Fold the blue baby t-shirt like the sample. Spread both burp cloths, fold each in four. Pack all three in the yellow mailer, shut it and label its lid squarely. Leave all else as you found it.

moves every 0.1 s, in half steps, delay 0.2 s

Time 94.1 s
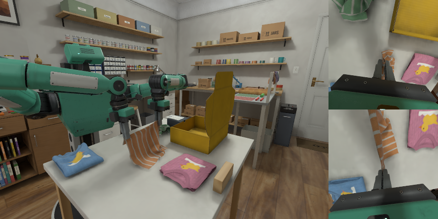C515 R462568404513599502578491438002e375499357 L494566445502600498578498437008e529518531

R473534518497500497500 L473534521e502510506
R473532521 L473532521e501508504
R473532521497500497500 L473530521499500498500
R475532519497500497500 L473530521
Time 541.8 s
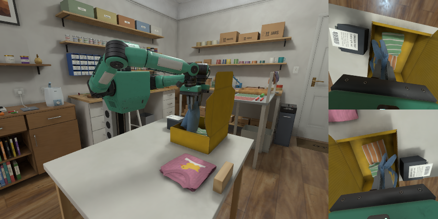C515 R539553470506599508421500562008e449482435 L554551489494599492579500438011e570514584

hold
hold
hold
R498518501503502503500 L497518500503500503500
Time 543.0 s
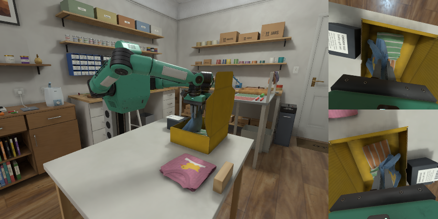C515 R544566466503599510422496562008e454489435 L559564485492599494579503438011e570519581

R533538474495500494500 L532540475495502494500
R532540475493500492500 L530540477493500492500
R527540476492500491500 L527538476492500491500
R524536479494500490500 L524538479494500490500
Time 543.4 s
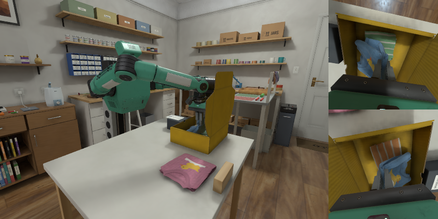C515 R551575460507600507421501562008e458495436 L566573479495599491578498438011e569523577

R523534480494500490500 L522536483495500491500
R521536482492500491500 L521536484493500492500
R519536486492500491500 L518536484493500492500
R515528487495502491500 L515532487492500491500
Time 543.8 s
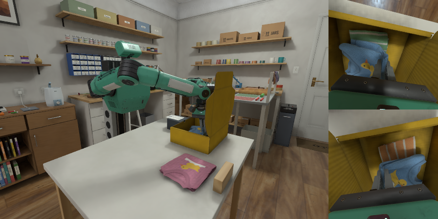C515 R557584455513599502421509561008e461500437 L572581474501599486578491438011e569527575

R509524489495502491500 L512524490493500492500
R505512493 L505512496496500495500
hold
hold
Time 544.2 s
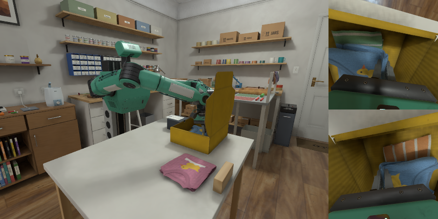C515 R560590453518598498423516561008e463504438 L575588472506598482578484439011e568531575

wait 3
L499498498
R499498498
hold
hold
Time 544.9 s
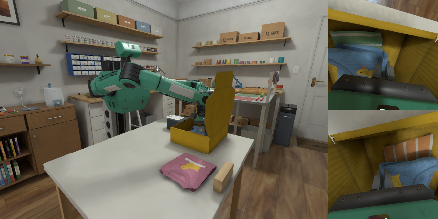C515 R560590453519598498423516561008e463504438 L575588472506598481578483439011e568532575

hold
R498498501497500497510 L500498500499500496510e499494496
R500496500496500495522 L500496500498500494519
R500492497495500494500 L502492499495500494500
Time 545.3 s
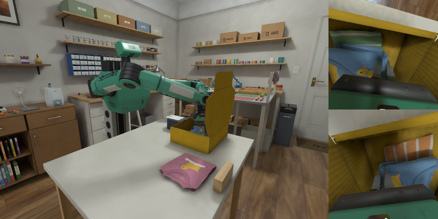C515 R560590453519598498423516561009e463504438 L575588471507598481578483439011e568532575

R500492497496500495510 L502492499495500494529
R500490497496500495500 L502490499
R499488498497500497510 L499488498497500497518
R499484498497500497500 L500484500497500497500
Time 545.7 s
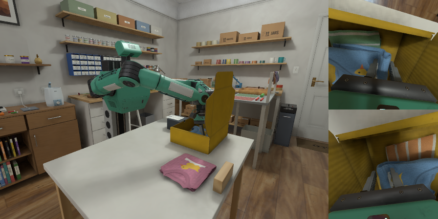C515 R561589452522597495423520561040e463502438 L576587471511597479577478440032e569530576

R500478500497500497500 L500478500497500497500
R497466503 L498466501
R493454504 L494454502
R491442505 L491440505
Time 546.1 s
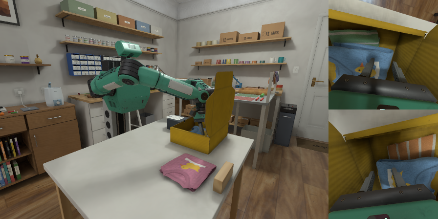C515 R561586452524597493424523560050e462500438 L576584471512597477576476440050e569529577

R490434506 L490434506
R491438508 L491438505e499466498
R492450507 L493452504e499476498
R493474504 L494472502e499488498
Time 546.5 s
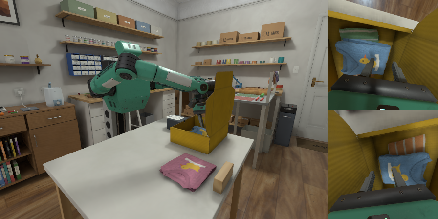C515 R560573453525597493424524560050e459494438 L575572472513596477576476440050e569524578

R496490501 L497490503
hold
hold
R478478506500484500497 L489480518499500498496
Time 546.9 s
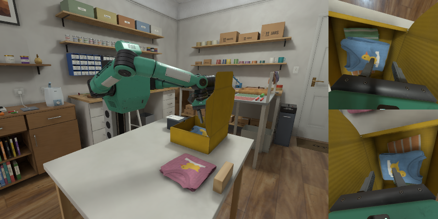C515 R559569453524597493424524560050e458490438 L574567472513596477576476440050e569520578

R457458508500470500494 L479462537499500498493
R441442509499464498500 L474446552
R437440510500464500496 L473442558502500499497
R443442504501464502500 L482444553
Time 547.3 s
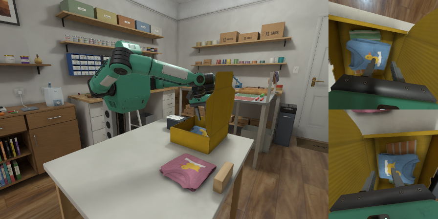C515 R554563454525597496416524549044e453488435 L572562477513596476576475440043e570519582

R452448497501464502500 L494446545501500502500
R465456488494464502500 L509450537497500505500
R476460481490464504500 L519450534494500508497
R480464480488466505500e489490499 L527452535492500509500e500488537
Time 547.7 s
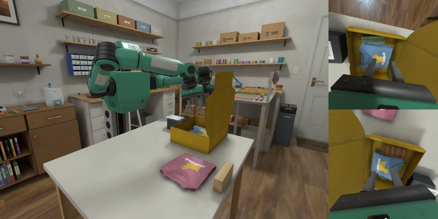C515 R543552454526597503406524525040e441484428 L569550488513596476576475440040e571514591

R480466477488466505497 L529452533492500509500
R479466476485466505500 L530450535492500509500
R479468476485466505500 L533452535492498509497
R479470479487466503500 L534456534494498508500
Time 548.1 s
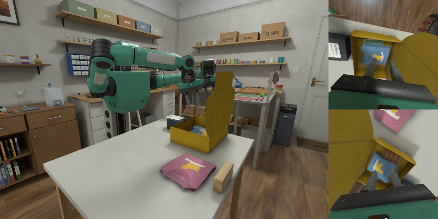C515 R539544450522597500403522498037e437482427 L575540495507595471578477442037e572512600

R480470477487466503500 L534456534494500508500
R479472476485466505500 L533458532492500509500
R479472479485466505497 L531460529491500508497
R480474480487466503500 L529466528491498508500
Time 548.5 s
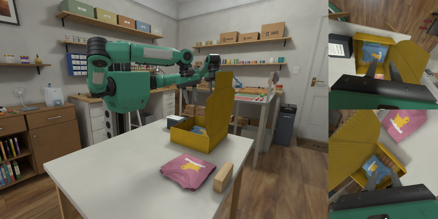C515 R535538445520598496406518471037e433480426 L583531502500594466580479443034e571511607

R480476480487466503500 L527470522491498508500
R482478479488466505500 L523476517492500509500
R483478480488466505497 L520482511494500508500
R484480482487466503500 L517486507495498507500e500496497
